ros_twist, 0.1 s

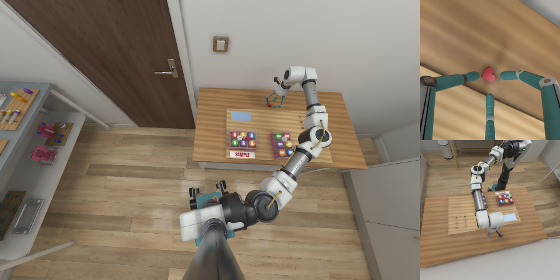R 650 -590 39, 8 -5 -100, -28 -96 3, 42, tips 0 -28 200, 24 14 200, -24 14 199. Base. Camera 144 -23 899, 35 -7 -93, -21 -98 -1

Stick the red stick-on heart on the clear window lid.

twist: {linear: {x: 0.013, y: 0.009, z: -0.029}, angular: {x: 0.11, y: 0.11, z: -0.33}}
gripper: {position: 0.042}
thumb: {thumb_x: 0.000, thumb_y: 0.000, thumb_z: 0.000}
index: {index_x: 0.000, index_y: 0.000, index_z: 0.000}
middle: {middle_x: 0.000, middle_y: 0.000, middle_z: 0.000}
cmd_vel: {linear: {x: 0.000, y: 0.000}, angular: {z: 0.00}}
